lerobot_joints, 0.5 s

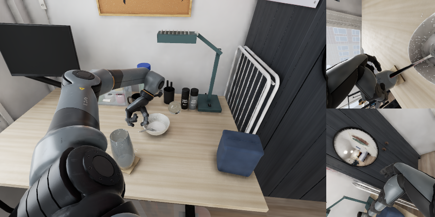R joints 20 48 -10 120 -131 42 -71, 578 -63 371, 37 93 -7, 89 -38 -24, 96, tips 17 -13 122, 29 106 124, 6 107 125, -18 107 121. L joints 41 87 -62 59 -91 115 -89, 353 553 142, -39 -58 -71, 66 -72 22, 21, tips 17 -21 108, 26 -72 109, 6 -44 75, -13 -40 67. Torso joints 619. Camera 106 68 650, 51 61 -61, 77 -64 0
{"right_j1.pos": 20.3, "right_j2.pos": 48.3, "right_j3.pos": -10.0, "right_j4.pos": 120.4, "right_j5.pos": -131.2, "right_j6.pos": 41.6, "right_j7.pos": -70.5, "right_grip.pos": 100, "right_thumb_x.pos": 16.8, "right_thumb_y.pos": -12.7, "right_thumb_z.pos": 121.9, "right_index_x.pos": 29.1, "right_index_y.pos": 105.9, "right_index_z.pos": 123.5, "right_middle_x.pos": 5.6, "right_middle_y.pos": 107.0, "right_middle_z.pos": 124.6, "right_ring_x.pos": -18.0, "right_ring_y.pos": 106.8, "right_ring_z.pos": 121.1, "left_j1.pos": 41.4, "left_j2.pos": 87.3, "left_j3.pos": -61.7, "left_j4.pos": 58.8, "left_j5.pos": -90.6, "left_j6.pos": 115.1, "left_j7.pos": -88.5, "left_grip.pos": 22, "left_thumb_x.pos": 17.1, "left_thumb_y.pos": -20.6, "left_thumb_z.pos": 107.7, "left_index_x.pos": 26.3, "left_index_y.pos": -71.8, "left_index_z.pos": 108.6, "left_middle_x.pos": 5.6, "left_middle_y.pos": -43.9, "left_middle_z.pos": 74.6, "left_ring_x.pos": -13.1, "left_ring_y.pos": -40.1, "left_ring_z.pos": 66.6, "t1.pos": 619.4}

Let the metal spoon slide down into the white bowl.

{"right_j1.pos": 20.3, "right_j2.pos": 48.3, "right_j3.pos": -10.1, "right_j4.pos": 120.4, "right_j5.pos": -131.2, "right_j6.pos": 41.6, "right_j7.pos": -70.6, "right_grip.pos": 100, "right_thumb_x.pos": 16.8, "right_thumb_y.pos": -12.7, "right_thumb_z.pos": 121.9, "right_index_x.pos": 29.1, "right_index_y.pos": 105.9, "right_index_z.pos": 123.5, "right_middle_x.pos": 5.6, "right_middle_y.pos": 107.0, "right_middle_z.pos": 124.6, "right_ring_x.pos": -18.0, "right_ring_y.pos": 106.8, "right_ring_z.pos": 121.1, "left_j1.pos": 54.0, "left_j2.pos": 104.3, "left_j3.pos": -72.2, "left_j4.pos": 74.2, "left_j5.pos": -81.7, "left_j6.pos": 114.8, "left_j7.pos": -85.9, "left_grip.pos": 22, "left_thumb_x.pos": 17.2, "left_thumb_y.pos": -20.1, "left_thumb_z.pos": 107.2, "left_index_x.pos": 25.8, "left_index_y.pos": -71.9, "left_index_z.pos": 108.5, "left_middle_x.pos": 5.6, "left_middle_y.pos": -43.5, "left_middle_z.pos": 73.9, "left_ring_x.pos": -13.3, "left_ring_y.pos": -40.1, "left_ring_z.pos": 66.7, "t1.pos": 619.6}
